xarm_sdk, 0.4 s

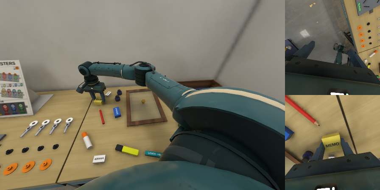R 608 -185 27, 0 0 -100, 79 61 0, 50. L 425 445 286, 0 0 -100, 22 -98 0, 110. Base. Head -45 39. Camera 90 -60 438, 55 -55 -64, -71 -71 0
right.set_servo_cartesian([608.0, -185.0, 26.7, 179.9, 0.3, 127.9])
right.set_gripper_position(388)
left.set_servo_cartesian([424.8, 445.4, 286.5, -179.9, 0.2, 12.5])
left.set_gripper_position(850)
base.move(0.0, 0.0, 0.0)
head.move(-45.0, 39.5)

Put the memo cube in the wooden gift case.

right.set_servo_cartesian([562.3, -246.9, 81.2, 179.8, 0.2, 118.6])
right.set_gripper_position(327)
left.set_servo_cartesian([424.6, 445.5, 286.5, -179.9, 0.2, 12.4])
base.move(-0.1, -0.1, 0.0)
